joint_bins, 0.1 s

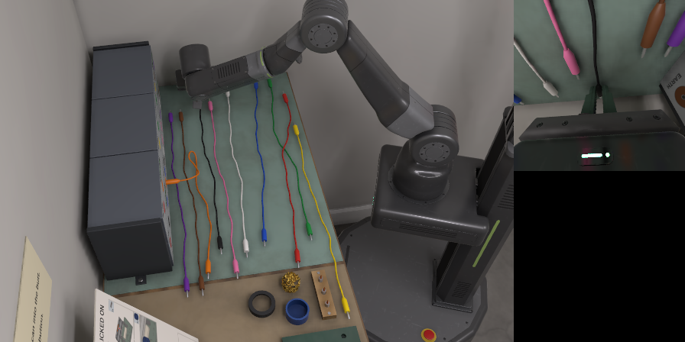R joints -5 50 68 -34 58 91, 716 -102 16, 18 -46 -87, 93 37 0, 10. Torso joints 358. Base. Camera 263 1071 1130, 15 -63 -77, -97 -22 -1

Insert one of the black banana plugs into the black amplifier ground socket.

126 123 130 127 128 122 0 128 128 128 128
